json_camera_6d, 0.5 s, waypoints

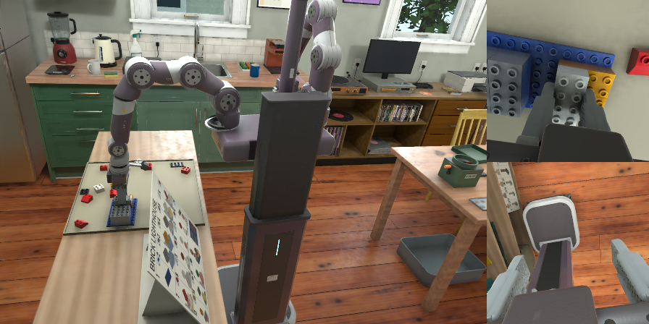R 193 -270 1641, -8 87 49, 96 -7 29, 94. L -461 138 1328, -9 87 49, -18 -50 85, 30. Base. Camera 866, 8 -86 -50
{"right": {"position": [0.193, -0.270, 1.641], "rotation": [-0.281, -0.496, 0.821, 0.956, -0.069, 0.285], "gripper": 0.094}, "left": {"position": [-0.461, 0.138, 1.328], "rotation": [-0.979, 0.013, -0.204, -0.183, -0.500, 0.847], "gripper": 0.030}, "base": [0.000, 0.000, 0.000]}

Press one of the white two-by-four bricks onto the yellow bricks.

{"right": {"position": [0.189, -0.270, 1.640], "rotation": [-0.281, -0.496, 0.821, 0.956, -0.073, 0.283], "gripper": 0.094}, "left": {"position": [-0.462, 0.138, 1.328], "rotation": [-0.979, 0.012, -0.203, -0.182, -0.501, 0.846], "gripper": 0.044}, "base": [0.000, 0.000, 0.000]}
